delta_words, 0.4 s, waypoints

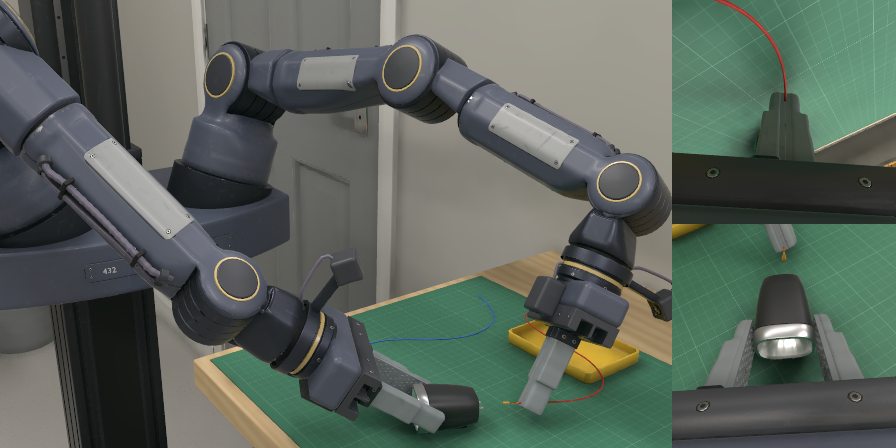R 82 415 646, 84 54 9, 11 0 -99, 44. L 191 418 655, -45 82 -36, 9 -36 -93, 0. Camera 442, 0 34 94, 100 0 0

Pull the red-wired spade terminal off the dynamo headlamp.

R right 1 tipaway 0 close 10 L right 1 near 1 tipaway 0 open 1
